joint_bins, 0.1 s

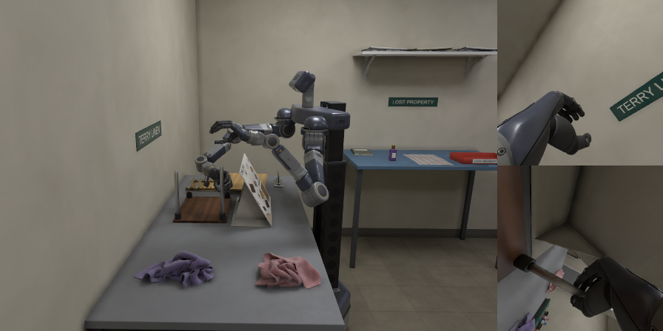R joints -4 85 -124 35 14 76 -13, 525 176 959, 20 93 -30, -98 19 -6, 13, tips 15 30 124, 21 57 126, 4 57 125, -12 56 121, -27 54 109. L joints 66 53 -46 112 38 -34 14, 579 320 1245, 92 -8 -38, -37 3 -93, 34, tips 15 -22 124, 21 -71 126, 4 -71 125, -12 -72 122, -27 -74 109. Torso joints 564. Base. Camera 821 1857 1508, -24 -94 -24, -97 24 0

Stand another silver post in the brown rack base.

128 126 128 127 127 128 127 0 128 128 128 128 128 128 128 128 128 128 128 128 128 128 128 128 128 128 128 128 128 128 89 128 128 128 128 128 128 128 128 128 128 128 128 128 128 128 128 128 128 128
